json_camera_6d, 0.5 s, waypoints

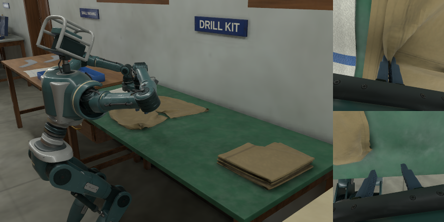R -123 -5 1681, 2 94 33, 73 22 -65, 55. L -228 -68 2194, 10 91 40, 59 26 -76, 4. Base. Camera 1519, -4 -94 -35
{"right": {"position": [-0.123, -0.005, 1.681], "rotation": [0.686, -0.252, 0.683, 0.728, 0.216, -0.651], "gripper": 0.055}, "left": {"position": [-0.228, -0.068, 2.194], "rotation": [0.800, -0.312, 0.513, 0.591, 0.263, -0.762], "gripper": 0.004}, "base": [0.000, 0.000, 0.000]}

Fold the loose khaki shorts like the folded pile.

{"right": {"position": [-0.123, -0.005, 1.682], "rotation": [0.686, -0.252, 0.683, 0.728, 0.216, -0.651], "gripper": 0.055}, "left": {"position": [-0.230, -0.067, 2.197], "rotation": [0.796, -0.314, 0.518, 0.597, 0.262, -0.759], "gripper": 0.061}, "base": [0.000, 0.000, 0.000]}
